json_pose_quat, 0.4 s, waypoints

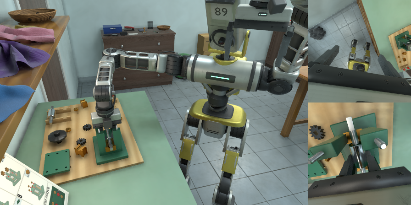R 410 -376 902, 0 -1 -100, -68 74 0, 36. L 392 94 1305, 0 0 -100, 0 -100 0, 110. Base. Camera 969 80 1486, -78 -35 -51, -40 91 0
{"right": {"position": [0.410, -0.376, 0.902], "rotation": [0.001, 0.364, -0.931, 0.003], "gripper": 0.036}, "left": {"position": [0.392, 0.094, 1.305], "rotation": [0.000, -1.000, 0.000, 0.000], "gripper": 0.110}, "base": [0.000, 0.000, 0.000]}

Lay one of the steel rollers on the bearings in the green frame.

{"right": {"position": [0.410, -0.375, 0.898], "rotation": [0.004, 0.364, -0.931, 0.001], "gripper": 0.025}}
